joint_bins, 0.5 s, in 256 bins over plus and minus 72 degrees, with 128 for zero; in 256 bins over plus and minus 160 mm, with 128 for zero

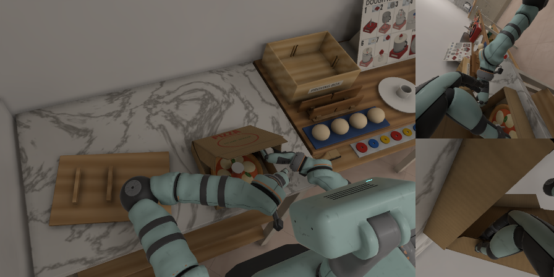R joints 11 37 -17 126 43 -29 -77, 506 -158 95, 99 0 -10, 0 100 0, 0, tips 11 35 104, 16 45 104, 3 45 106. L joints 85 31 -57 138 87 -105 76, 318 -57 181, 26 0 -97, -33 94 -9, 81, tips 13 10 103, 18 -89 104, 3 -89 105. Torso joints 221. Base. Camera 35 320 1009, 49 -28 -83, -37 -92 9

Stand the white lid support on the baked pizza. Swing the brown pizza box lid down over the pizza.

128 128 128 128 128 128 128 1 128 128 128 128 128 128 128 128 128 141 137 139 112 143 126 146 255 128 128 128 128 128 128 128 128 128 127 128 128 128
